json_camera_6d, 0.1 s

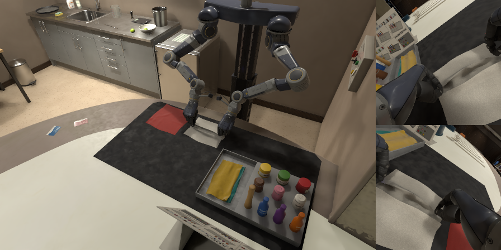R 38 -8 1434, 14 78 61, -53 58 -62, 0, tips 17 53 122, 15 64 124, 7 45 64, -10 43 56, -22 42 51. L 191 53 1358, -6 70 71, 54 -58 61, 0, tips 15 -42 123, 17 -53 124, 7 -45 63, -10 -42 57, -22 -41 52. Base. Camera 989, -4 -74 -67
{"right": {"position": [0.038, -0.008, 1.434], "rotation": [0.839, 0.233, -0.492, -0.525, 0.583, -0.620], "gripper": 0.000, "thumb": [0.017, 0.053, 0.122], "index": [0.015, 0.064, 0.124], "middle": [0.007, 0.045, 0.064], "ring": [-0.010, 0.043, 0.056], "little": [-0.022, 0.042, 0.051]}, "left": {"position": [0.191, 0.053, 1.358], "rotation": [-0.837, -0.427, 0.342, 0.544, -0.576, 0.611], "gripper": 0.000, "thumb": [0.015, -0.042, 0.123], "index": [0.017, -0.053, 0.124], "middle": [0.007, -0.045, 0.063], "ring": [-0.010, -0.042, 0.057], "little": [-0.022, -0.041, 0.052]}, "base": [0.000, 0.000, 0.000]}

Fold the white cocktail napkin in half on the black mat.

{"right": {"position": [0.038, -0.009, 1.432], "rotation": [0.840, 0.233, -0.491, -0.524, 0.585, -0.619], "gripper": 0.000, "thumb": [0.015, 0.045, 0.124], "index": [0.015, 0.063, 0.125], "middle": [0.007, 0.043, 0.074], "ring": [-0.010, 0.040, 0.066], "little": [-0.021, 0.039, 0.060]}, "left": {"position": [0.191, 0.051, 1.356], "rotation": [-0.837, -0.428, 0.343, 0.544, -0.577, 0.609], "gripper": 0.000, "thumb": [0.016, -0.043, 0.125], "index": [0.017, -0.051, 0.126], "middle": [0.007, -0.043, 0.075], "ring": [-0.010, -0.041, 0.066], "little": [-0.021, -0.039, 0.059]}, "base": [0.000, 0.000, 0.000]}
